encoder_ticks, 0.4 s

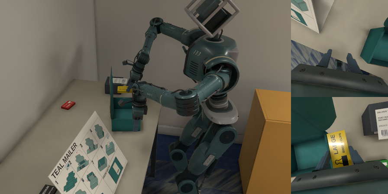R joints 101 50 -121 122 57 -63 85, 451 -204 127, 41 -3 -91, -3 -100 1, 57. L joints 93 54 -105 115 80 -74 62, 429 217 136, 11 -1 -99, -1 -100 1, 48. Torso joints 430. Base. Camera 499 1432 986, -8 -87 -49, -100 8 3
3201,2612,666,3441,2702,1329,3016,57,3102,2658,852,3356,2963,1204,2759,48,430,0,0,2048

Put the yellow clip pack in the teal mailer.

3163,2490,711,3400,2711,1290,3090,49,3103,2658,852,3357,2963,1204,2759,48,430,0,0,2048
